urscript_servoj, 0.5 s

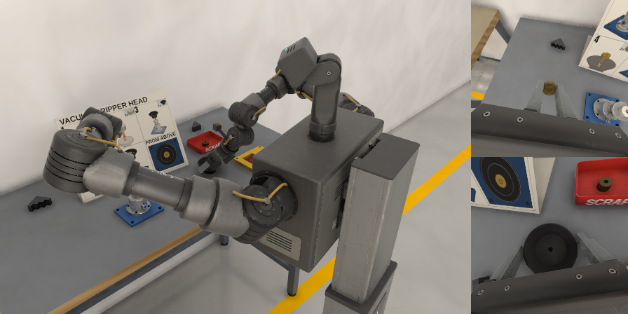R joints 94 35 -115 116 -53 -45 -23, 589 -210 34, 65 7 -76, 9 -100 -1, 99. L joints 124 41 -123 108 -60 -17 143, 645 328 220, 64 8 -76, -10 -98 -18, 22. Torso joints 709. Base. Camera -357 896 968, 51 -68 -53, -80 -60 0
servoj([1.6426, 0.6076, -2.0025, 2.0242, -0.9237, -0.7885, -0.4039]) # right
rq_move(26) # right
servoj([2.1636, 0.7212, -2.1406, 1.8842, -1.0447, -0.2977, 2.5009]) # left
rq_move(203) # left
set_torso([0.709])
set_base([0.000, 0.000, 0.0000])

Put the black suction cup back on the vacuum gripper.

servoj([1.6922, 0.6051, -1.9944, 2.0510, -0.9629, -0.7507, -0.3730]) # right
rq_move(68) # right
servoj([2.1616, 0.7233, -2.1415, 1.8879, -1.0431, -0.3021, 2.5018]) # left
rq_move(224) # left
set_torso([0.711])
set_base([0.000, 0.000, -0.0002])
